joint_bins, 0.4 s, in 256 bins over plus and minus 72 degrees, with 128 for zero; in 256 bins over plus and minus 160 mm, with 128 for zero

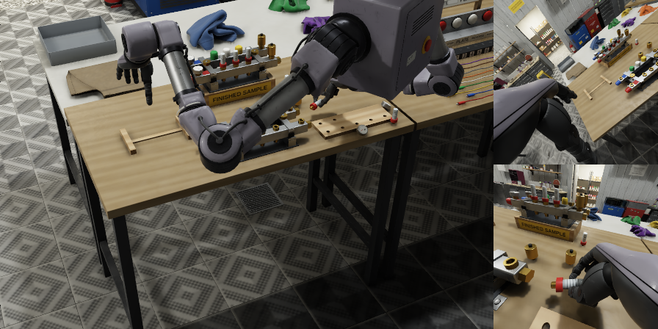R joints -25 21 102 13 -31 49, 376 -363 62, 25 39 -89, 86 -52 1, 1, tips 12 35 124, 21 59 125, 5 44 63, -12 42 56, -28 39 52. L joints 23 63 119 80 -86 -3, 480 400 458, 0 0 -100, -82 57 0, 96, tips 15 12 123, 26 -105 124, 5 -106 125, -16 -106 122, -40 -102 103. Torso joints 704. Base. Camera -590 1421 1335, 46 -64 -61, -81 -58 -1

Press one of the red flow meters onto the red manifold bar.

124 122 149 140 113 73 0 128 128 128 128 128 128 128 128 128 128 128 128 128 128 128 128 128 128 128 128 128 255 128 128 128 128 128 128 128 128 128 128 128 128 128 128 128 128 128 128 128
